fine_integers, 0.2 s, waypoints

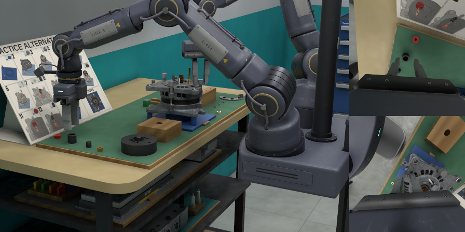R 351 10 152, 0 0 -100, 79 61 0, 22. L 590 348 67, 0 0 -100, 20 -98 0, 38. Base. Camera -387 1596 547, 44 -85 -28, -89 -46 1
35117,1022,15163,-13920,-28154,-7,2199,59019,34834,6719,-31243,-3190,-29,3828,0,0,0

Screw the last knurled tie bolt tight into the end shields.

35038,1020,15105,-6693,-30676,10,2199,59022,34831,6715,-31238,-3190,-26,3828,2,4,2
